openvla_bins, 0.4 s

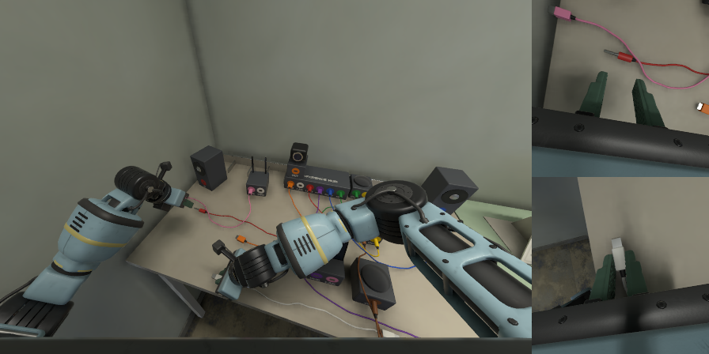R -133 304 532, -55 52 66, 30 -61 73, 14. L -289 94 631, 14 38 91, 96 18 -23, 34. Base. Head 0 40. Camera 591, 0 -76 -64

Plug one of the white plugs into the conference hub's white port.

114 87 123 128 144 141 0 128 128 128 128 128 128 78 128 128 128 128 128
